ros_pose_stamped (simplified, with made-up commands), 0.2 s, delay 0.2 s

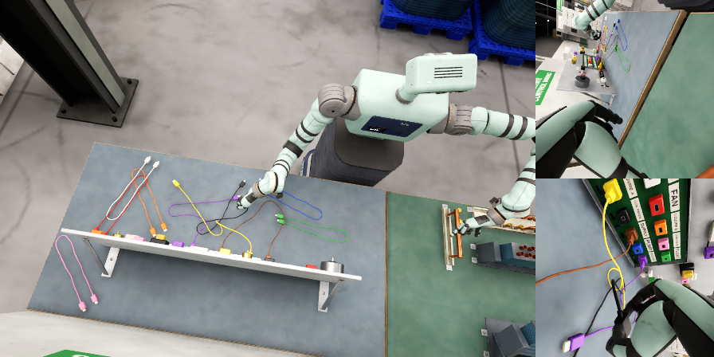R 420 -523 96, -26 -44 -86, 86 -52 0, 7, tips 16 25 91, 15 51 92, 6 38 52. L 433 370 172, 49 9 -87, -17 98 0, 61, tips 13 11 103, 13 -89 104, 6 -36 62. Base. Camera 762 -432 1290, -36 0 -93, -15 99 6
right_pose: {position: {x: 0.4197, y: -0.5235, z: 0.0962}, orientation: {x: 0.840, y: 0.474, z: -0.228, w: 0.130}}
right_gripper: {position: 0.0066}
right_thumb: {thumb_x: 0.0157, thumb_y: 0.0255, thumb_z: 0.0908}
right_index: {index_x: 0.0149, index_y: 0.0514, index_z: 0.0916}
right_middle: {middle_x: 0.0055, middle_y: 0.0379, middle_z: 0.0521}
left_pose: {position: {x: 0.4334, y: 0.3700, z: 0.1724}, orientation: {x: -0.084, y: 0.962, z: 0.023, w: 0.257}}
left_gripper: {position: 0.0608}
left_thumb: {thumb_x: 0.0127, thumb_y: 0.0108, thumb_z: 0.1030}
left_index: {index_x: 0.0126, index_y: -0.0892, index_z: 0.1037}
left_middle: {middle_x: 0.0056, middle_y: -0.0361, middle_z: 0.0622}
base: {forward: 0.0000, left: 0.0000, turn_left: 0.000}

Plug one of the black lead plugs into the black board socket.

right_pose: {position: {x: 0.4580, y: -0.4825, z: 0.1195}, orientation: {x: 0.721, y: 0.643, z: -0.193, w: 0.171}}
right_gripper: {position: 0.0000}
right_thumb: {thumb_x: 0.0177, thumb_y: 0.0468, thumb_z: 0.0781}
right_index: {index_x: 0.0196, index_y: 0.0316, index_z: 0.0777}
right_middle: {middle_x: 0.0055, middle_y: 0.0374, middle_z: 0.0524}
left_pose: {position: {x: 0.4333, y: 0.3698, z: 0.1724}, orientation: {x: -0.084, y: 0.962, z: 0.023, w: 0.258}}
left_gripper: {position: 0.0604}
left_thumb: {thumb_x: 0.0131, thumb_y: 0.0103, thumb_z: 0.1028}
left_index: {index_x: 0.0127, index_y: -0.0893, index_z: 0.1038}
left_middle: {middle_x: 0.0056, middle_y: -0.0362, middle_z: 0.0618}
base: {forward: 0.0000, left: 0.0001, turn_left: 0.000}
